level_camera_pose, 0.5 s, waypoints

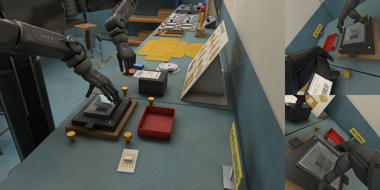R -145 390 703, 0 100 0, 97 0 -26, 81, tips 12 -20 99, 18 96 101, 3 97 101, -11 97 98, -24 90 84. L -77 357 876, 0 100 0, -50 0 86, 21, tips 13 -16 105, 12 -63 106, 6 -36 62, -9 -33 55, -18 -33 50. Base. Camera 473, 0 47 88, 100 1 0
R464597426500600500597500474081t500500500i500500500m500500500r500500500l500500500 L481589469500600500450500586021t500500500i500500500m500500500r500500500l500500500 B500500500

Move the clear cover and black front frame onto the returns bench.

R464599426500600500597500474067t500519506i500482504m500478504r500478504l501487507 Lt500501500
